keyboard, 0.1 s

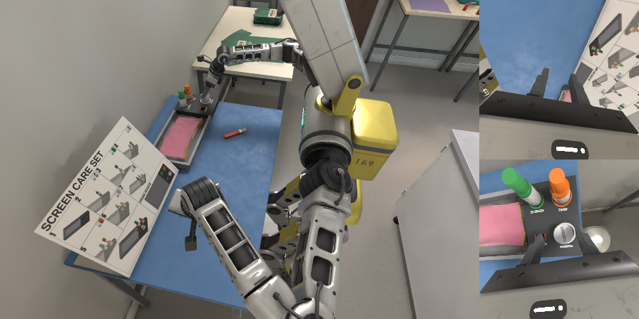R -162 748 1044, -46 89 1, 11 5 99, 61. L -126 630 322, -24 93 26, -93 -30 21, 40. Base. Camera 839, 0 77 64, 100 0 0

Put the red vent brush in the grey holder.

R> d9 r2 s11 k5 e7 x8
